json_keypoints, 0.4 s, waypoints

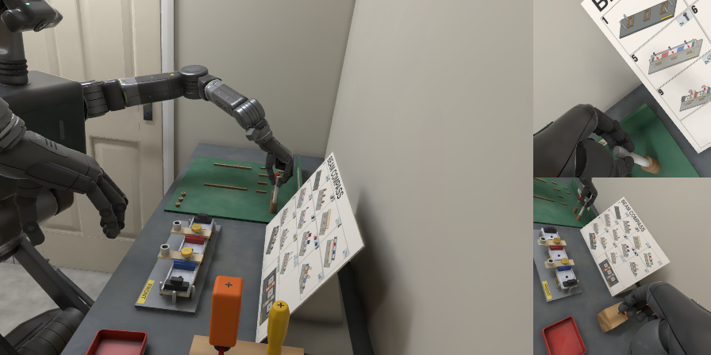R 519 -351 311, 0 0 -100, 64 77 0, 64, tips 14 7 124, 21 86 126, 4 87 125, -13 87 122, -27 89 109. L 623 305 119, 0 0 -100, -96 -27 0, 2, tips 15 -38 124, 24 -55 126, 6 -56 125, -10 -40 62, -21 -40 56. Base. Camera 846 -651 593, -23 87 -43, 94 31 11
{"right": {"points": [518.4, -350.8, 431.5, 491.7, -383.3, 311.4, 545.4, -318.3, 311.5], "thumb": [14.4, 7.1, 124.4], "index": [20.9, 86.1, 125.9], "middle": [3.8, 86.6, 125.5], "ring": [-12.8, 87.1, 121.5], "little": [-27.1, 89.0, 108.9]}, "left": {"points": [622.9, 305.3, 239.0, 611.8, 302.3, 119.1, 633.4, 308.2, 119.0], "thumb": [15.2, -38.1, 124.1], "index": [24.3, -55.0, 125.6], "middle": [6.4, -56.1, 125.3], "ring": [-9.8, -40.2, 61.8], "little": [-20.7, -39.5, 56.1]}, "base": [0.0, 0.0, 0.000]}

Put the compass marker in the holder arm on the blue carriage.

{"right": {"points": [518.1, -351.1, 431.5, 491.6, -383.4, 311.4, 545.1, -318.5, 311.6], "thumb": [14.7, 6.7, 124.3], "index": [20.9, 86.0, 125.9], "middle": [3.8, 86.7, 125.5], "ring": [-12.8, 87.2, 121.5], "little": [-27.5, 89.0, 109.0]}, "left": {"points": [623.6, 305.0, 266.9, 613.7, 302.2, 146.9, 633.0, 307.5, 146.9], "thumb": [15.9, -49.2, 120.3], "index": [22.8, -48.7, 123.5], "middle": [6.1, -50.4, 122.6], "ring": [-9.7, -41.1, 57.5], "little": [-21.0, -40.1, 53.8]}}
